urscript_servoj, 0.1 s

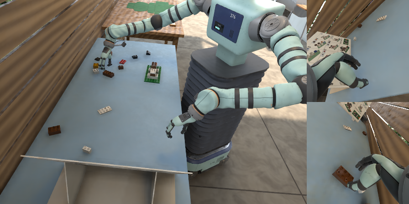R joints 44 41 -22 56 90 -66 -22, 610 -334 800, 0 0 -100, 80 59 0, 45, tips 12 10 104, 18 68 105, 3 69 105. L joints 48 72 -64 105 56 -49 65, 511 301 831, 0 0 -100, -99 17 0, 41, tips 12 -12 104, 18 -66 105, 3 -66 106. Torso joints 258. Base. Camera 885 720 1448, -39 -66 -65, -89 45 9
servoj([0.7612, 0.7210, -0.3842, 0.9774, 1.5665, -1.1492, -0.3836]) # right
rq_move(112) # right
set_thumb([0.012, 0.010, 0.104]) # right
set_index([0.018, 0.068, 0.105]) # right
set_middle([0.003, 0.069, 0.105]) # right
servoj([0.8340, 1.2560, -1.1107, 1.8243, 0.9766, -0.8570, 1.1355]) # left
rq_move(124) # left
set_thumb([0.012, -0.012, 0.104]) # left
set_index([0.018, -0.066, 0.105]) # left
set_middle([0.003, -0.066, 0.106]) # left
set_torso([0.258])
set_base([0.000, 0.000, 0.0000])

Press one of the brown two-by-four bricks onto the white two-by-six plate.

servoj([0.7611, 0.7212, -0.3851, 0.9796, 1.5651, -1.1493, -0.3808]) # right
rq_move(111) # right
servoj([0.8336, 1.2567, -1.1109, 1.8235, 0.9769, -0.8551, 1.1338]) # left
set_index([0.017, -0.066, 0.105]) # left
set_base([0.000, 0.000, -0.0004])
